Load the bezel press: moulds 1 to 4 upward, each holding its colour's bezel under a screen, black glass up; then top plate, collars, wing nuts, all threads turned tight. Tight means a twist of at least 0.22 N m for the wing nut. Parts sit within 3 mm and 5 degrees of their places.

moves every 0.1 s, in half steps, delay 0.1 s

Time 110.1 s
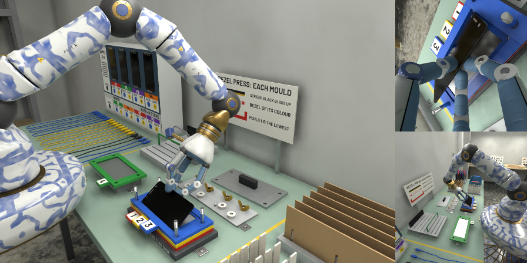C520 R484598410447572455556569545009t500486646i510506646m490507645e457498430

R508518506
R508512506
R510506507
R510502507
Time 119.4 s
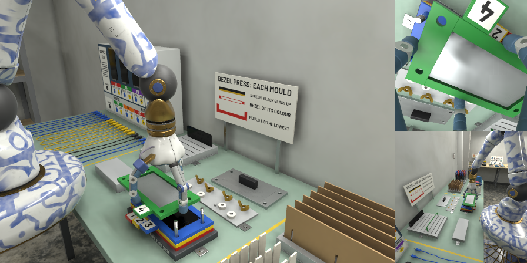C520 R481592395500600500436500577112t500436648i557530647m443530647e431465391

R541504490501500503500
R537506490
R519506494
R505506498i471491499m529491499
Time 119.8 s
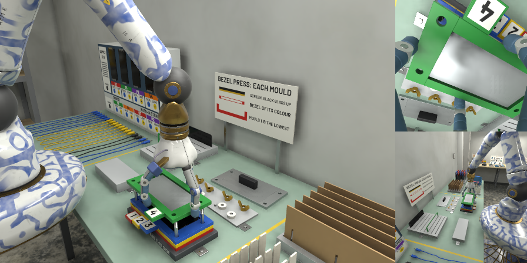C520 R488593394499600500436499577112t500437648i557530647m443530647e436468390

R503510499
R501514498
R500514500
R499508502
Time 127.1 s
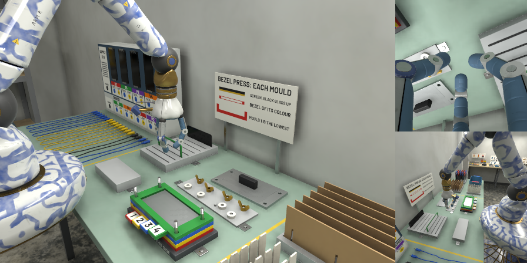C520 R476589463499600500530501595024t500478647i517509647m483509647e430470426

R484500586500538500500t500505500i498499500m501499500
R485500587500538500500t500506499i495497498m505497498
R485500587501538498500t500498501i503502502m496502502
R483500588501536498500t500500501
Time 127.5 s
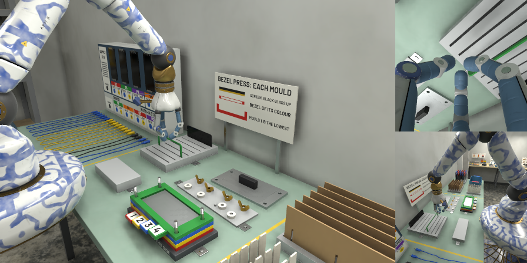C520 R473589482499600499556501583011t500484646i511506645m489506645e429475437

R485500580501534498500
R489500562501528498500
R493498539502518501500t500501500
R497498519502508501500
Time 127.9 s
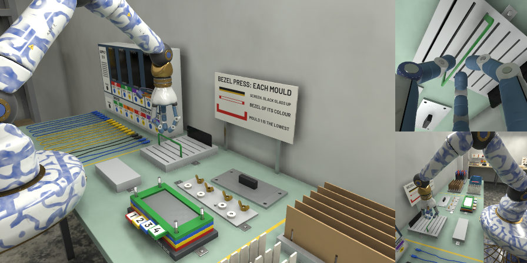C520 R470589499500600499575500566015t500483647i513508647m486508647e426481447

hold
hold
hold
hold
R505526496
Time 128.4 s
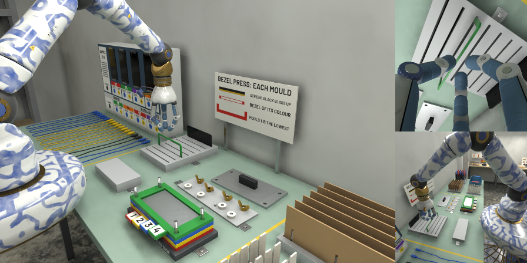C520 R469589501500600500577500564015t500484647i513508647m486508647e426482448

R508550493
R507544495
R502524496
R498510499
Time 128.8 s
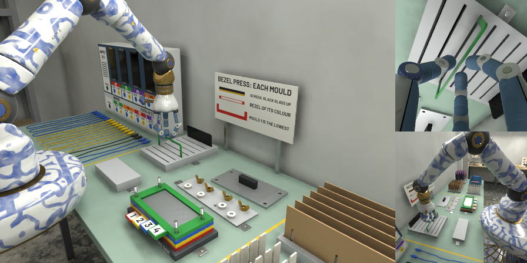C520 R471596500500600500577500564015t500484647i513508647m486508647e428485450

hold
R500500500
hold
hold
hold
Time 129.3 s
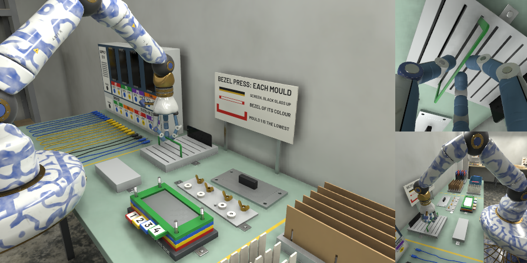C520 R471598500500600500577500564015t500484647i513508647m486508647e429486450

Rt500506500i495497500m505497500
hold
Rt500506500i495497500m505497500
Ri495497500m505497500
Rt500500499i494497499m501500499
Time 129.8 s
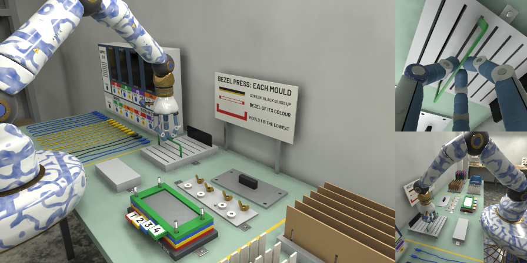C520 R470598500500600500577500564006t500489647i509506647m490506647e429486450

Rt500505498i495497497m505497497
Rt500512494i489493492m512493492
Rt500517491i483489486m518489487
R500492500t500517490i482488485m519488486
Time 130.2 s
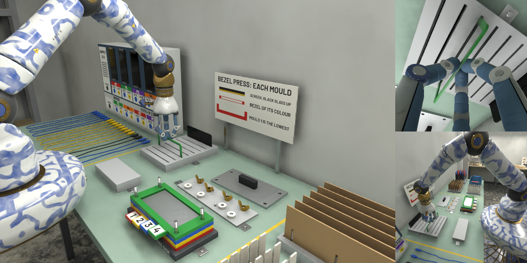C520 R470598500500600500577500564001t500490647i506505646m493505646e429486450

R500480500
R500464500t500516491i483488487
R500446500
R503430490499500502500
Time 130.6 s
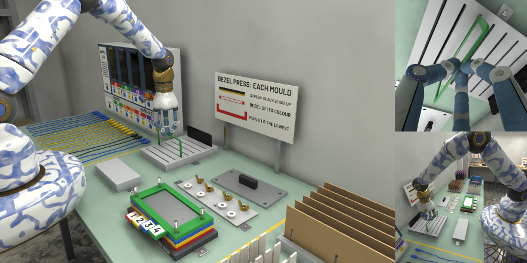C520 R470592500500600500577500564000t500491646i505504645m494504645e428484449

R506418472495500504500
R511428445491500509500
R517458416487500516500
R521486396484500521500
